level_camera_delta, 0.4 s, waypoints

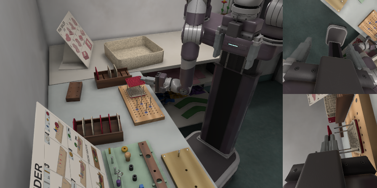R 14 622 1012, -93 4 36, 3 100 -1, 4. L 276 298 612, 0 100 0, -68 0 73, 94. Base. Camera 718, 0 58 82, 100 -1 0

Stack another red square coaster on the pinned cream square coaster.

R500504500500500499496 L500500500 B500500500
